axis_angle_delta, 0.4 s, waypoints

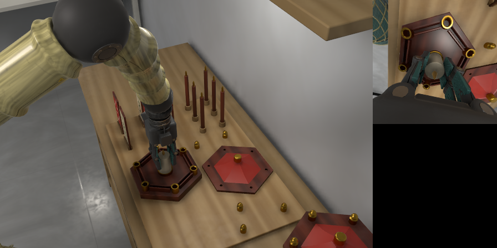R 694 -189 90, -1 1 -100, 97 -24 -1, 35. Base. Camera 274 -974 974, 41 64 -65, 81 -58 -5

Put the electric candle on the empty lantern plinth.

position: 0.0 0.0 -0.1; gripper: 6.0
base: 0.0 0.0 0.0
